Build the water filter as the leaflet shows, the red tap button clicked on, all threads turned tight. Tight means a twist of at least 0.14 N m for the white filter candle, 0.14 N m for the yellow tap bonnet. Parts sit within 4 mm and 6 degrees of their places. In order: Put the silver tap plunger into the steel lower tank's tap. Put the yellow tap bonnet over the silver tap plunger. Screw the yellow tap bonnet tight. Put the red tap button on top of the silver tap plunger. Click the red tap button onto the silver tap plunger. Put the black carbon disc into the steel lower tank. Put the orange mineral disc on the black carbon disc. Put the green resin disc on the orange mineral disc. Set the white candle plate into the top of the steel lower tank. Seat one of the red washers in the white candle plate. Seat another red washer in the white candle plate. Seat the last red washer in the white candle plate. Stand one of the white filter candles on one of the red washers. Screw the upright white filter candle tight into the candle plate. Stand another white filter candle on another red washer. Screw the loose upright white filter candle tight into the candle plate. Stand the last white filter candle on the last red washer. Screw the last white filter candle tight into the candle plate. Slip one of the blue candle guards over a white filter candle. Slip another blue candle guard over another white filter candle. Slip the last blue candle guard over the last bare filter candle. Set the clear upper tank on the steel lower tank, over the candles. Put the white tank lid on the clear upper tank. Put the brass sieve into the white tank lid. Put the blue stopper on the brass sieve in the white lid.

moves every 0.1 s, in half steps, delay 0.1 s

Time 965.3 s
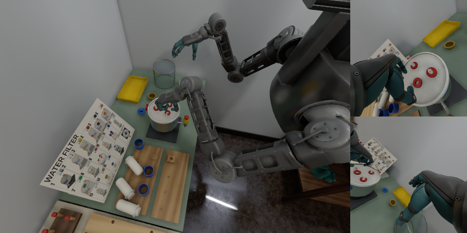C556 R517632439476597496404475484096t515488623i521606624m504606625r487607622e603664447 L495664372499600494598500479026t516481606i517424608m507456574r490460566e554654294

L503510503514500497500
L502508501507500498500
hold
hold
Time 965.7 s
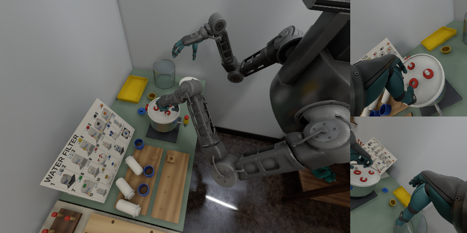C556 R517632439476597496404475484096t515488623i521606624m504606625r487607622e603664447 L496665373501600500598500478026t516481606i517424608m507456574r490460566e555655292

hold
L498508499
L498520499
L498536499
L500542500
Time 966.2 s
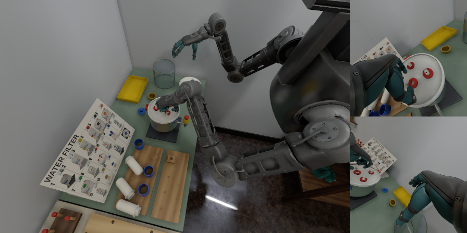C556 R517632439476597496404475484096t515488623i521606624m504606625r487607622e603664447 L496667373500600500598500478026t516481606i517424608m507456574r490460566e556656292

L500536500
L500520500
L500508500
hold
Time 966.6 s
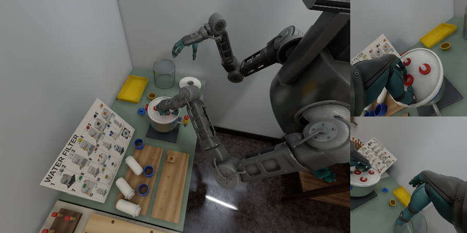C556 R517632439476597496404475484096t515488623i521606624m504606625r487607622e603664447 L496674373500600500598500478026t516481606i517425607m507456574r490460566e558658291

hold
Lt500495500i500505500
hold
hold
Li500504501
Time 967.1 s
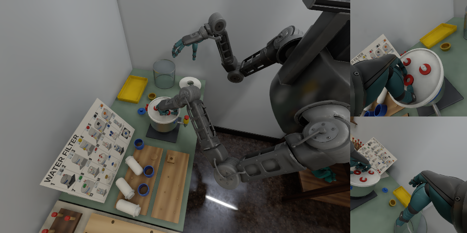C556 R517632439476597496404475484096t515488623i521606624m504606625r487607622e603664447 L496674373500600500598500478020t516477606i517429607m507456574r490460566e559658291

Li500504501
Lt501498500i501504501
Lt501497500i501504501
Lt501496500i501504500
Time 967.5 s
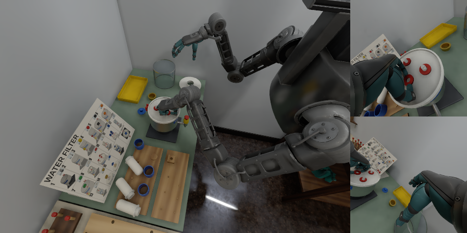C556 R517632439476597496404475484096t515488623i521606624m504606625r487607622e603664447 L496674373500600500598500478016t517476606i518433607m507456574r490460566e558658291

Lt500500499i500501500
Lt500499499i500501499m500500498r500500498
Lt500498499i500503499m500500497r500500497
Lm500500497r500500497
Li500503500m500500497r500500497
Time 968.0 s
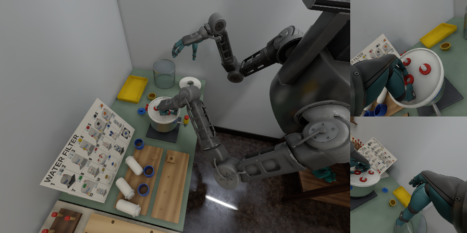C556 R517632439476597496404475484096t515488623i521606624m504606625r487607622e603664447 L496674373500600500598500478014t517475606i518434607m507456571r490460564e559658291

hold
hold
L500496500m500500499r500499499
L500488500
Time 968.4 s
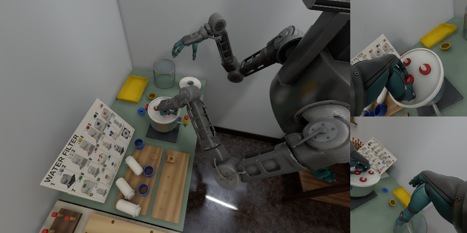C556 R517632439476597496404475484096t515488623i521606624m504606625r487607622e603664447 L496674373500600500598500478014t517474606i517434607m507456569r490460562e558658291

L500480500
L498472499
L497466490
L495464481
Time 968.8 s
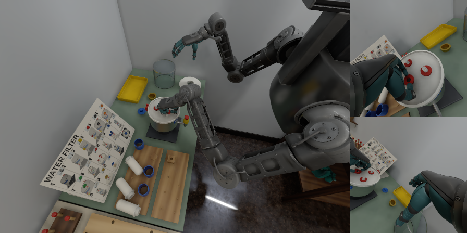C556 R517632439476597496404475484096t515488623i521606624m504606625r487607622e603664447 L496669373500600500598500478014t517474606i517434608m507456569r490459561e557656292

L492478476
L492496477
L497504486
hold
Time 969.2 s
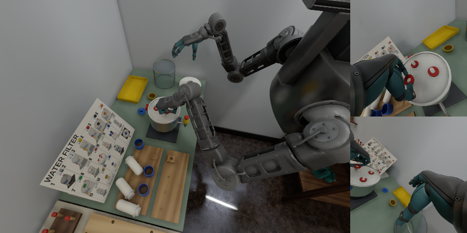C556 R517632439476597496404475484096t515488623i521606624m504606625r487607622e603664447 L494666368500600500598500478014t517474606i517434608m507456569r490459561e557656289

hold
L498502499
hold
L499504497505500498500
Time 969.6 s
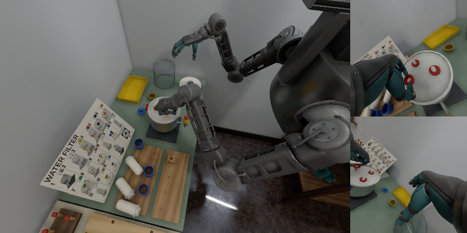C556 R517632439476597496404475484096t515488623i521606624m504606625r487607622e603664447 L494666368500600500598500478014t517474606i517434608m507456569r490459561e557656289

L499508497509500495500
L501510498
L500510500503500497500
hold
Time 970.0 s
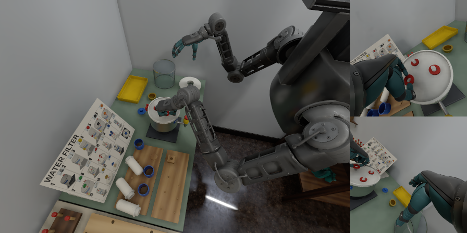C556 R517632439476597496404475484096t515488623i521606624m504606625r487607622e603664447 L494668368503600504598498478014t517474606i517434608m507456569r490459561e558657288

hold
hold
L500498500
L500496500501502496500
L500498500
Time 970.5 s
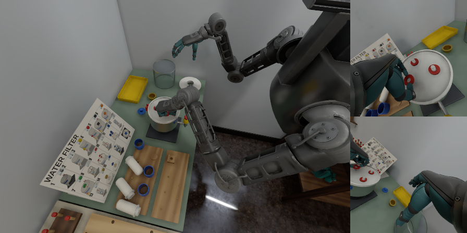C556 R517632439476597496404475484096t515488623i521606624m504606625r487607622e603664447 L494668368504600505598498478014t517474606i517434608m507456569r490459561e558657288

L500506500501500498500
L502514501
L502518501
L500518500
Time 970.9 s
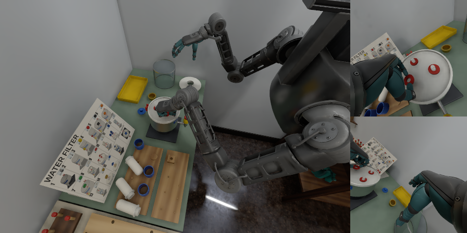C556 R517632439476597496404475484096t515488623i521606624m504606625r487607622e603664447 L495670368505600505597496478014t517474606i517434608m507456569r490459561e559658288

L498518499
L500516500
L500514500
hold
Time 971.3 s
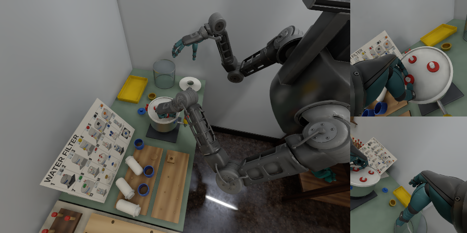C556 R517632439476597496404475484096t515488623i521606624m504606625r487607622e603664447 L494673368505600505597496478014t517474606i517434608m507456569r490459561e560658287

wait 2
Lt499500500i500502499
Lt500500501i500501500
Lt500502500i500498500
Lt500505500i500495500
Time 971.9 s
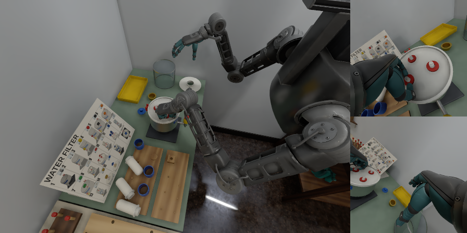C556 R517632439476597496404475484096t515488623i521606624m504606625r487607622e603664447 L494673368505600505597496478015t517475607i517433608m507456569r490459561e560658287

Lt499507501i499492500m500500501r500500501
Lt499504500i499492500m500500503r500501503
Li499494500m500500504r500501504
Li499496500m500500504
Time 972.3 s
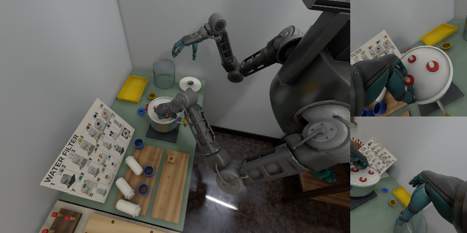C556 R517632439476597496404475484096t515488623i521606624m504606625r487607622e603664447 L494673368505600505597496478024t517480607i517426607m507456571r490460564e560658287

Lr500500502
Lt500500499
Lt500497499i500502500m500500499r500500499
Li500503500m500500497r500500498
Lt500498500r500500497
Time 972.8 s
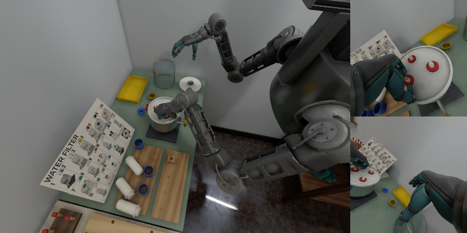C556 R517632439476597496404475484096t515488623i521606624m504606625r487607622e603664447 L494673368505600505597496478022t516478606i516426607m507456572r490460564e560658287

L500490500m500500497
L501472498r500499498e487488499
L500452500t500502501i500500501m500500504r500500504e480484503
L500444500
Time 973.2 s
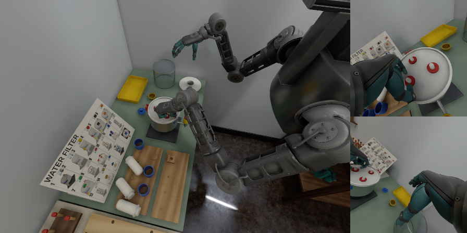C556 R517632439476597496404475484096t515488623i521606624m504606625r487607622e603664447 L495669367505600505597496478021t516478606i517427607m507457571r490459563e558657287

L499448502
L500458500t500501500
L500476500
hold
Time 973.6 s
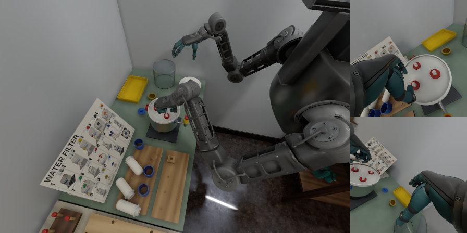C556 R517632439476597496404475484096t515488623i521606624m504606625r487607622e603664447 L494660368505600505597496478023t517479607i517427608m507456574r490460566e555654289

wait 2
L500500500i500499500
Lt501504506i500494508m499500508
Lt501512515i501482516m498494527
Lt498523516i503469513m499468545
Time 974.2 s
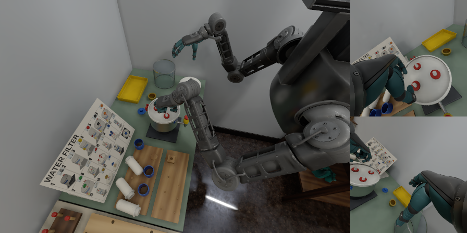C556 R517632439476597496404475484096t515488623i521606624m504606625r487607622e603664447 L494660368505600505597496478027t517482610i516422614m506457580r490460566e555654289

Lt498524511i505475506m498447540
Lt499520502i506488501m501448522
Lt500510499m503468504
Lt500505499m502486499
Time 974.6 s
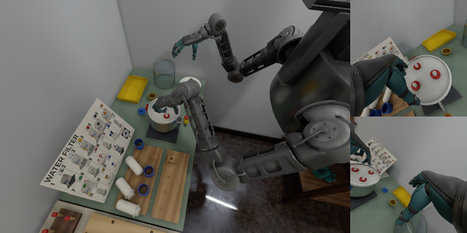C556 R517632439476597496404475484096t515488623i521606624m504606625r487607622e603664447 L494660368505600505597496478091t516507624i521393624m504408626r490460566e555654289

Li501500500m501494499
hold
B506500500
B519500500
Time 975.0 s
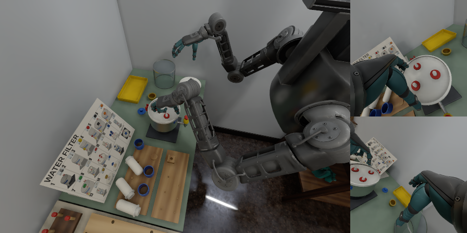C556 R517632439476597496404475484096t515488623i521606624m504606625r487607622e603664448 L494660368505600505597496478096t516512623i524394624m506394625r490460566e554654289

B533499500
B539499500
B532499500
B516499500
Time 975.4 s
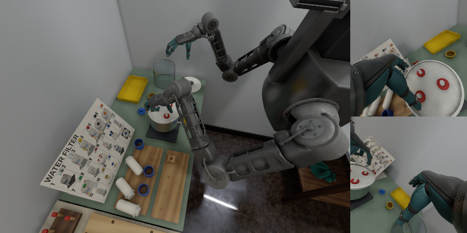C556 R504631442475597496404475484096t515488623i521606624m504606625r487607622e589664450 L481659371505600506597496478096t516512623i524394624m506394625r490460566e541654292

hold
hold
hold
hold
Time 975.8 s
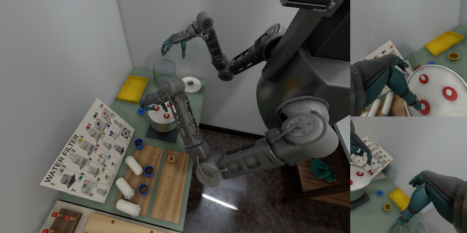C556 R503632442476597496404476484096t515488623i521606624m504606625r487607622e589664451 L480660371506600505597496478096t516512623i524394624m506394625r490460566e540654293

hold
hold
hold
hold
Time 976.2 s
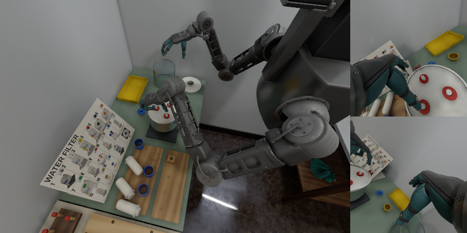C556 R503632442476597496404475484096t515488623i521606624m504606625r487607622e589664451 L480660371505600505597496478096t516512623i524394624m506394625r490460566e540654293

L491494484497494503500t499495501i500508501m500506500
L484490464496488505500t499488501i500516501m500512500
L471494437492480510500t500486501i500514501m500512500
L463508419487474510500t500487500i500512500m500512500
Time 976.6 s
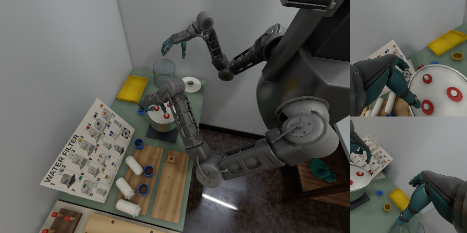C556 R502632442476597496404475484096t515488623i521606624m504606625r487607622e589664451 L478658366502600504599498483084t515504624i523407625m506402625r490460566e540654289

L458518410485470511500t500489500i500505500m500512500
L458522410482470512500t500495500i500504500m500505500
L459524413482468512500t500496500i500503500m500505500
L459528417481468510500t500496500m500501500r500500499
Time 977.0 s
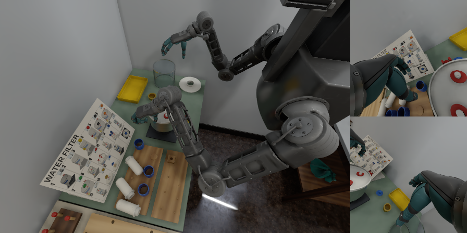C556 R502632442476597496404475484096t515488623i521606624m504606625r487607622e589664451 L469662347494600492600506504063t515492624i523414625m506414625r490460566e541653282

L460530420481468510500t500498500m500503500e499490476
L460532420479468509500t500494500i500503500m500503500
L460532420480468507500t500501500i500501500m500501500
L461536425481468505500t500501500r500500501
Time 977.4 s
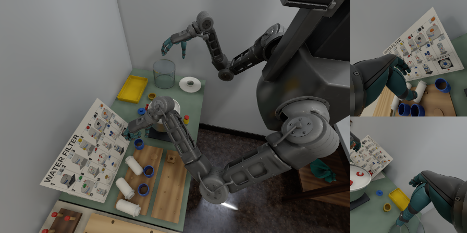C556 R502632442476597496404475484096t515488623i521606624m504606625r487607622e589664451 L460668330492597477596514526055t515487624i523418625m506417625r490460566e541652278

L461538425479468505500i500499500
L461540425479468505500
L459542424477468504500
L459548424478468502500
